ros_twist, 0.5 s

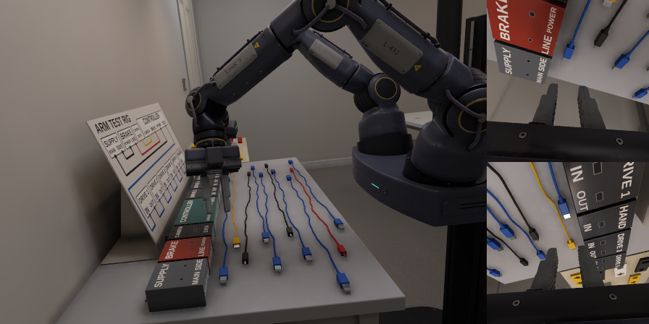R 572 -340 132, -2 -49 -87, 98 -18 8, 25. L 566 222 134, -4 49 -87, -97 -21 -8, 25. Base. Camera 505 812 371, 0 -97 -25, -99 2 -10

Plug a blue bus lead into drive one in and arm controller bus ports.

right_twist: {linear: {x: -0.001, y: 0.006, z: -0.104}, angular: {x: -0.14, y: 0.15, z: 0.32}}
right_gripper: {position: 0.025}
left_twist: {linear: {x: -0.002, y: 0.030, z: -0.103}, angular: {x: 0.14, y: 0.15, z: -0.31}}
left_gripper: {position: 0.025}
cmd_vel: {linear: {x: 0.000, y: 0.000}, angular: {z: 0.000}}
